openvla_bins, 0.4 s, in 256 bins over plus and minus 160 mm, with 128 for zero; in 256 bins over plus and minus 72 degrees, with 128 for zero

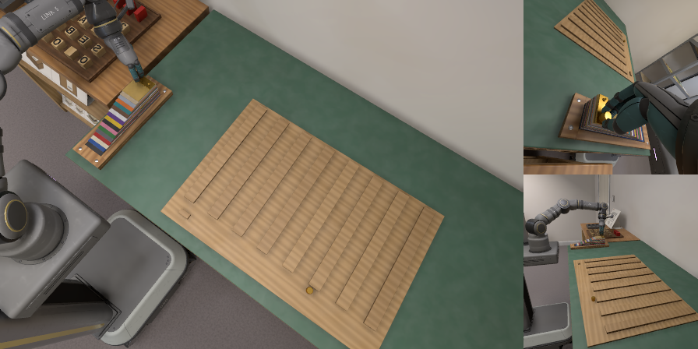R -336 -275 894, -3 34 94, 50 82 -28, 6, tips 5 28 104, 18 46 105, 3 48 105. Base. Camera 1702, 4 -34 -94

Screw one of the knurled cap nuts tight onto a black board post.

128 128 127 128 129 129 0 123 117 134 129 134 131 128 132 131 128 128 128
